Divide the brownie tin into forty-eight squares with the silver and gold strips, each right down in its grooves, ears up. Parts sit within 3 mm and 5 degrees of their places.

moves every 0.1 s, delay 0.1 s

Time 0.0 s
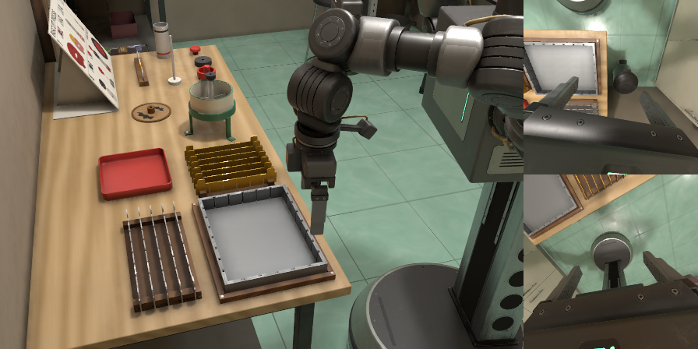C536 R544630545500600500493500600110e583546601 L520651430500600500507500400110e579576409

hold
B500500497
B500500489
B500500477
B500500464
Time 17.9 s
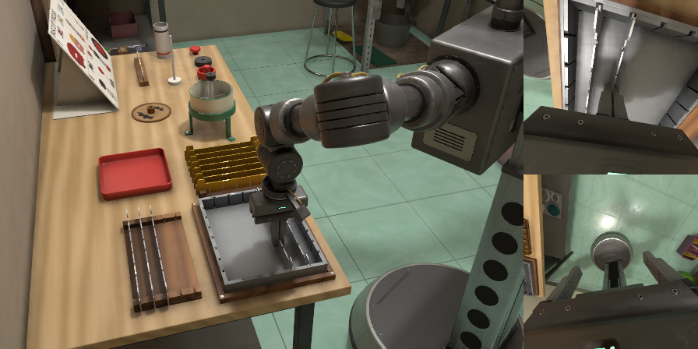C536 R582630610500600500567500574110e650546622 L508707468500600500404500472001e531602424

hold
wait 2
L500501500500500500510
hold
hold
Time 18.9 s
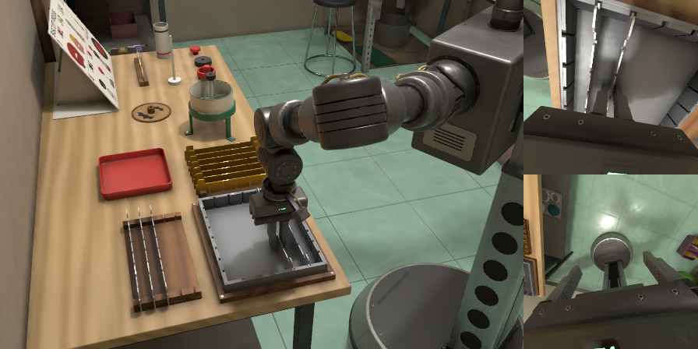C536 R582630610500600500567500574110e650546622 L508707468500600500404500472011e531602424

L500476500
L490467497
L475469493
L459479489
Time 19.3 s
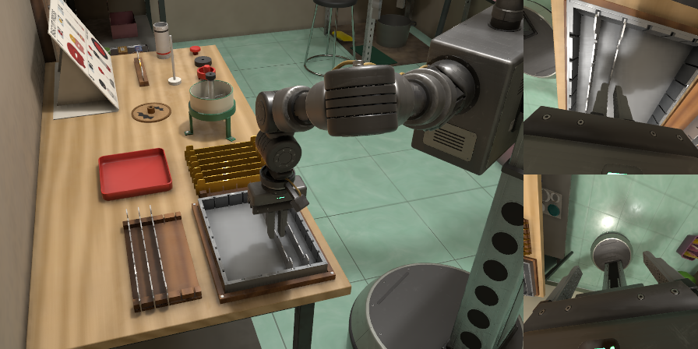C536 R583629611500600500567500574110e650546621 L504697467500600500404500472011e535596425

L448490486
L445498485
L443500484
L444500484
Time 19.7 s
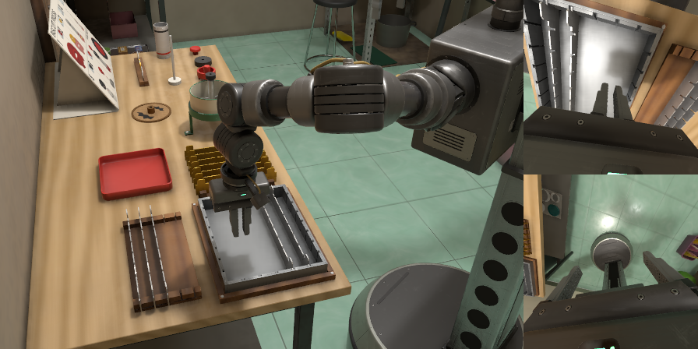C536 R582630610500600500567500574110e650546622 L483694461501600501404501472011e528599428

L444500484
L446500485
L450501486
L454500487
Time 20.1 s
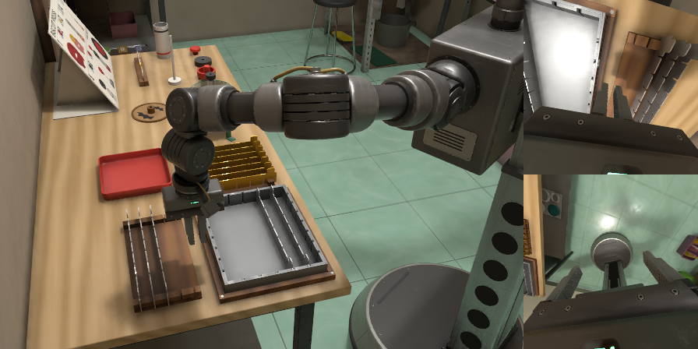C536 R582630610500600500567500574110e650546622 L462694455501600501404501472011e517605436

L459500489
L465499491
L479500494
L491500497
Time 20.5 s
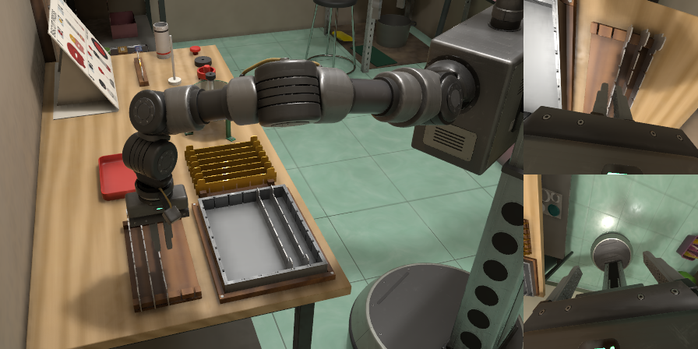C536 R582630611500600500567500574110e650546621 L449693451501600500404501472011e509605445

hold
hold
hold
L500509501
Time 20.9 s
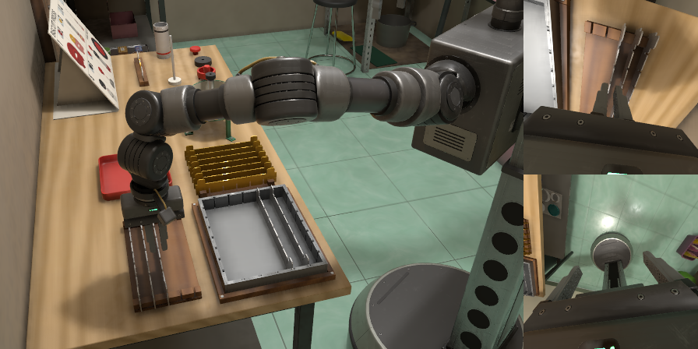C536 R582629610500600500567500574110e650546621 L448693450500600500404500472011e508605447

L501519501500499500500
L501525500
L500524499
L500520500
